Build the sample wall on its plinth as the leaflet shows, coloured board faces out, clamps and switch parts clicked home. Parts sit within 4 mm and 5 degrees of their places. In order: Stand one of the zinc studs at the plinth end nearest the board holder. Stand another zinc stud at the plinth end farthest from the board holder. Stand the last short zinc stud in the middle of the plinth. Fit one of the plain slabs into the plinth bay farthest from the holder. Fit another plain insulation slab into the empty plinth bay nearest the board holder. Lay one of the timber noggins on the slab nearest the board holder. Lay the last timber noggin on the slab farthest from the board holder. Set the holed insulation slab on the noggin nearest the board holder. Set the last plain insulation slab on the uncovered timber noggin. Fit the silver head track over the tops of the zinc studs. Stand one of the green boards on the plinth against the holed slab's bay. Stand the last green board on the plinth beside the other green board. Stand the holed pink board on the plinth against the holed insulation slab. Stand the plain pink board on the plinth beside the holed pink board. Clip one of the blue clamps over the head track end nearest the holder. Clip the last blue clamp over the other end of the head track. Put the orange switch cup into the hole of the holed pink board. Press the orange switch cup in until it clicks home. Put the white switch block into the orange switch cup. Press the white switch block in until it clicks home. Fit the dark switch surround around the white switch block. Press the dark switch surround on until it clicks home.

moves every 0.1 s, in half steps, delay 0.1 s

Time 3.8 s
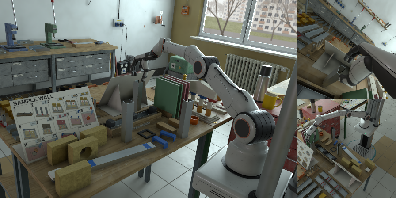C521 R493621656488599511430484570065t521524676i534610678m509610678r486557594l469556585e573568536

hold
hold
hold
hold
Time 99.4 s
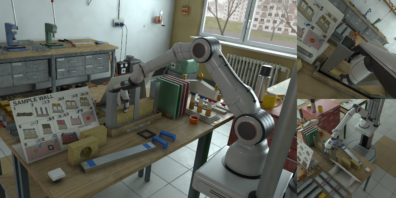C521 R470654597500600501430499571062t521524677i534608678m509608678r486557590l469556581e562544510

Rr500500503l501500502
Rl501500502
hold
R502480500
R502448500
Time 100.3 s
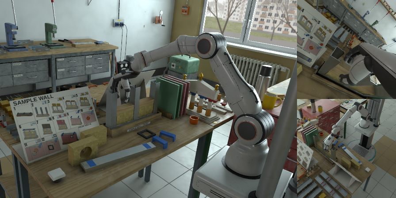C521 R470635597500600501430499571063t521524677i534608678m509608678r486557593l470556584e566538506

R502398498
R502410498
R500436498
R500472500
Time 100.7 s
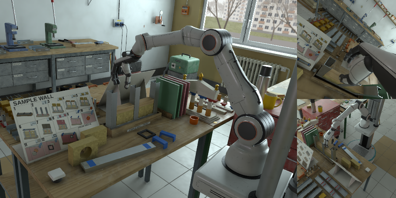C521 R470614597499600501430499571063t521524677i534608678m509608678r486557593l470556584e569534503

hold
hold
hold
hold
B502495500
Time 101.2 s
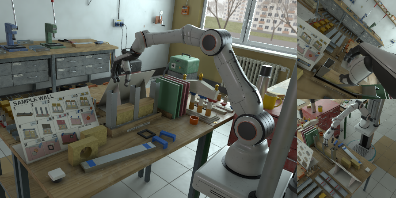C521 R469613597500600501430499571063t521524677i534608678m509608678r486557593l470556584e569534503

B505487500
B508477501
B511468501
B514460501
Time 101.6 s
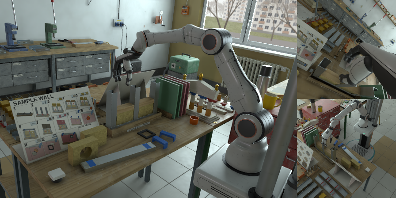C521 R472613603500600501430499571063t521524677i534608678m509608678r486557593l470556584e571534508

B516453501
B518447502
B520442502
B521438502
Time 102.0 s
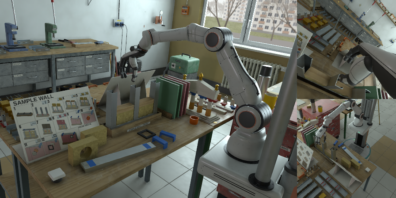C521 R479613624500600501429499571063t521524677i534608678m509608678r486557593l470556584e578534528

B522436501
B522437501
B522438502
B520440502
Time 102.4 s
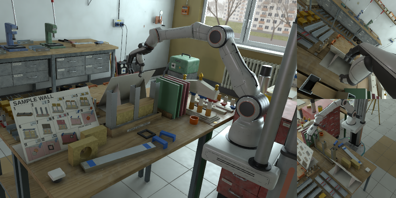C521 R489613652500600501429499571063t521524677i534608678m509608678r486557593l470556584e588534555

B519443501
B518448501
B517453502
B514461501
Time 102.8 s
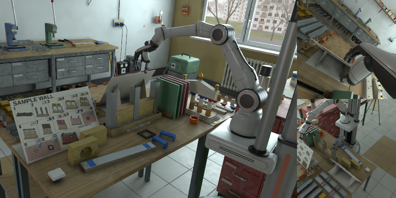C521 R497613675500600501429499570063t521524677i534608678m509608678r486557593l470556584e597534580

B511468501
B507478501
B504487500
hold
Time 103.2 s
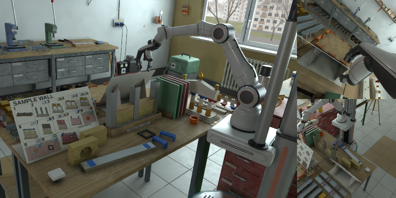C521 R501613687500600501429499570063t521524677i534608678m509608678r486557593l470556584e601534594

hold
R488482472 B500500500
R474470446
R463470422
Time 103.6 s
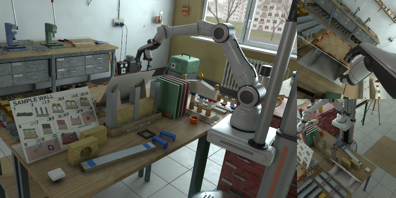C521 R499611684500600501429499570063t521524677i534608678m509608678r486557594l470556584e602534594

R456484407500500500500
R454492401
R454494401500500502500
R453496404
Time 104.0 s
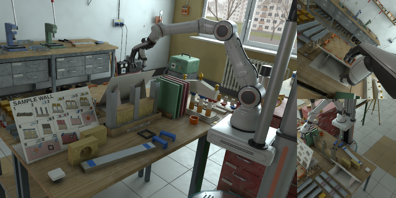C521 R489608664499600501429498570063t521524677i534608678m509608678r486557594l470556584e602530585

R453500406
R454502401500500500500
R455502403500500502500
R457502403500500502500
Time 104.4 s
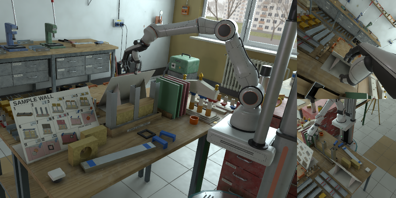C521 R479608642498600502429497571063t521524677i534608678m509608678r486557594l470556584e600528577

R459504402500500502500
R458506400
R458506400
R461506402500500502500
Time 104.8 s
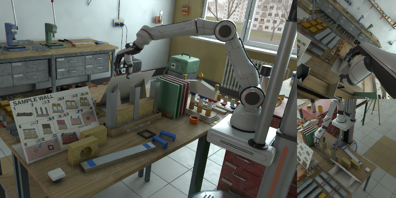C521 R469609620497600503430496571063t521524677i534608678m509608678r486557594l470556584e597528570

R462506400
R465506401500500502500
R467506401
R466510399500498502500
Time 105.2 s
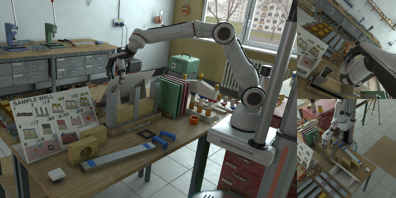C521 R460611598496600504430494571063t521524677i534608678m509608678r486557594l470556584e592530563

R466508399
R471512400500500502500
R470510398
R470512396500500502500
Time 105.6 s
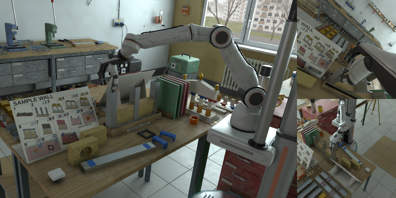C521 R453614575495600505430493571063t521524677i534608678m509608678r486557594l470556584e586534556

R471512400
R472514400500500502500
R474518397
R474524399500500502500
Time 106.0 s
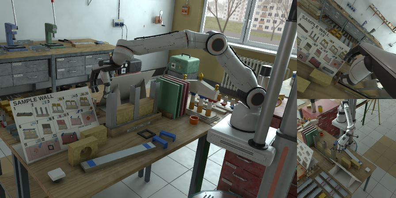C521 R446617552495600506430492571063t521524677i534608678m509608678r486557594l470556584e579541547

R475530401
R475538403500500502500
R476546407
R478558417
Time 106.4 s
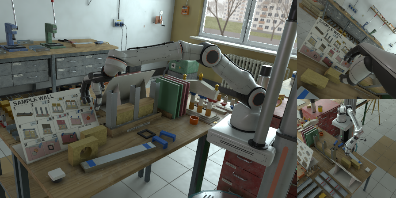C521 R440625531494600507431491572063t521524677i534608678m509608678r486557594l470556584e571553536

R480570427
R486584442
R491588457
R495586475
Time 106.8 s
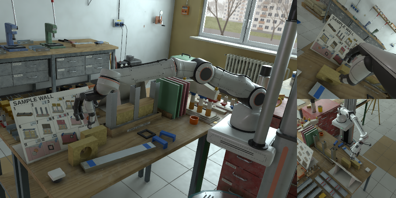C521 R436642516494600507431491572063t521524677i534608678m509608678r486557594l470556584e564570528

R498570488
R502538498
hold
R502494502500500502500
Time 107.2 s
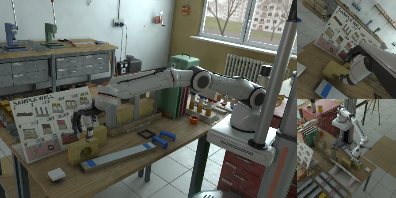C521 R435655513494600507431491571063t521524677i534608678m509608678r486557594l470556584e562579525

R502498502500500502500
R504500499
hold
hold
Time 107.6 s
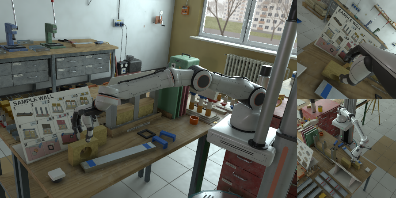C521 R435655513493600507431490571063t521524677i534608678m509608678r486557594l470556584e562578525

hold
hold
hold
R505496503
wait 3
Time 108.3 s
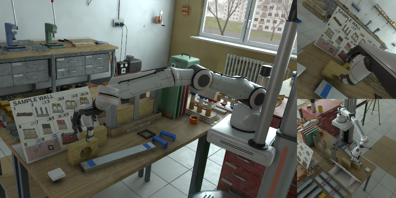C521 R435655513493599507431490571063t521524677i534608678m509608678r486557594l470556584e562577525

R504512499
R505528497500498500500
R505538497
R504536499
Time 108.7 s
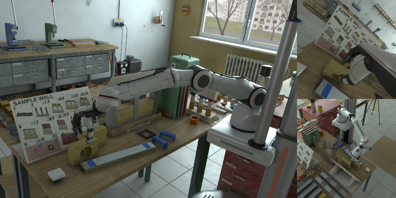C521 R435658513493600507430490571063t521524677i534608678m509608678r486557594l470556584e562578525

R502530502
R502522502
hold
R504502501
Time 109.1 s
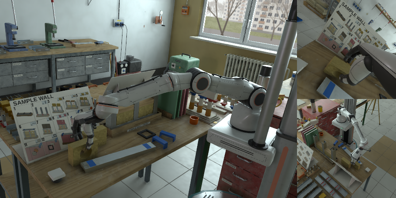C521 R436666513493600507430490571063t521524677i534608678m509608678r486557594l470556584e561581525

hold
hold
Rt500503500i500497500m500497500
Rt500505500i500495500m500495500
Rt500505500i500495500m500495500
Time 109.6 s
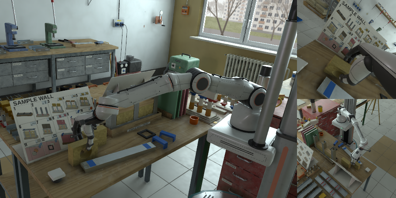C521 R436666513493600507430490571062t521525677i534607678m509608678r486557594l470556584e561581525

Rt500505500i500495500m500495500
Rt500504500i500495500m500495500
Rt500504500i500495500m500495500
Rt500504500i500495500m500495500
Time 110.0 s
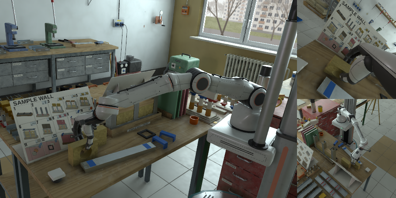C521 R436666513493600507430490571049t521531677i534600678m509601678r486557594l470556584e561581525

Rt500504500i500495500m500495500
Rt500501500i500499500m500499500
R502498500t501506499i499498499m500498499r500500499l500500499
Rt501512497i499496498m500496498r500500496l500500496
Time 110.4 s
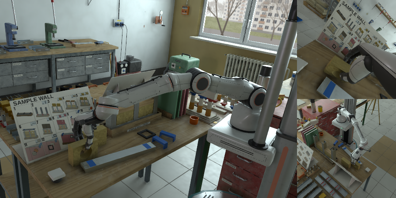C521 R436666513493600507430490571044t521532677i534597678m509597678r486557593l470556584e561581525

Rt501516496i499493498m500493497l501501496
R504492501t501515497r500500496l501501496
R505472503i499492499r500500496l501501497
R509450506r500500496l501501497
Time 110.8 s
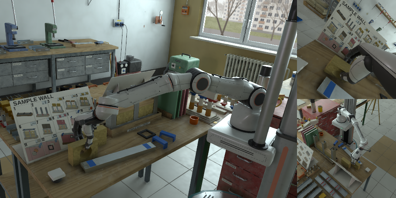C521 R436666513493600507430490571041t521534676i534597678m509597677r486557589l470557580e561581525

R528432518r500501496l500501497
R548422533r500501496l500501497
R558420543
R565424547r499501496l500501497
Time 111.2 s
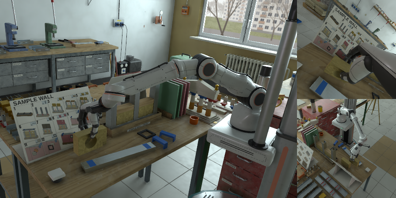C521 R442651518492599507430490571041t521534676i533596678m509597677r486558584l470558576e567565528

R568430549
R568432551
R567434553r500502498l500501499
R567434555
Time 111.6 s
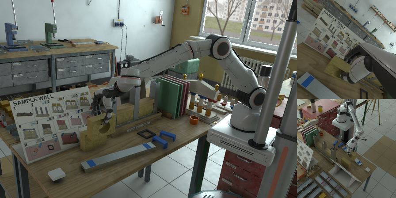C521 R456636529492599507430489571041t521534676i533596678m509597677r486559581l469559573e580543535

R566434560
R561436565
R558442569
R555446574
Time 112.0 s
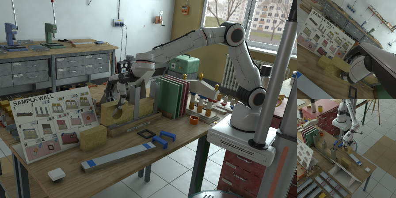C521 R470622542492599507430489571041t521534676i533596678m509597677r486560580l469560573e595529543

R551446577
R548448580500500498500
R547450586
R545452587
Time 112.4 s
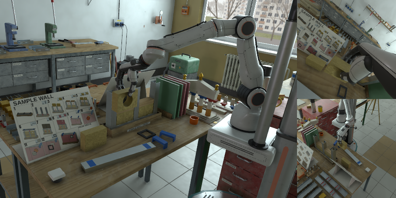C521 R480611559492599506430490570041t521534676i533596678m509597677r486560580l469560573e609521550

R541454587
R540456590
R536458591
R534460593502500500500
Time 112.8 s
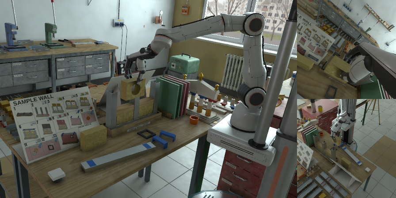C521 R489602579492600506430490570041t521534676i533596678m509597677r486560580l469560573e621517556

R535462595
R534464593
R534466593
R535468597
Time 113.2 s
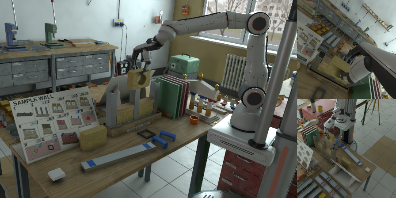C521 R495594600492600506429490570041t521534676i533596678m509597677r486560580l469560573e628516558

R535472599
R535478595
R533492595
R530508586
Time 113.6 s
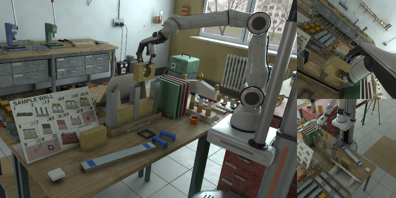C521 R502589621492600506429490570041t521534676i533596678m509597677r486560580l469560573e630515560

R523528561
R513538532
R506530511
hold
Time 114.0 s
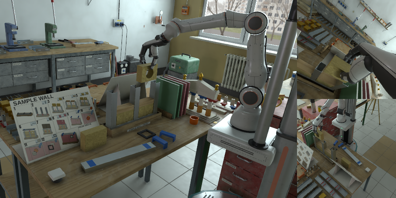C521 R506595633492600506429490570041t521534676i533596678m509597677r486560580l469560573e629516563

hold
hold
hold
hold
hold
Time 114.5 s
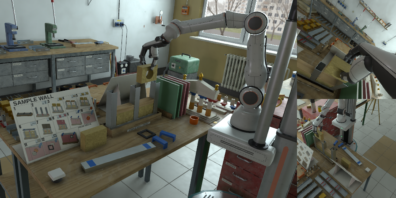C521 R506596633492599507430490570041t521534676i533596678m509597677r486560580l469560573e629516563

R502498500
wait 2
R505508503495500505500
R508516509488500513500
R508518510490500512500
R508516507493500508500
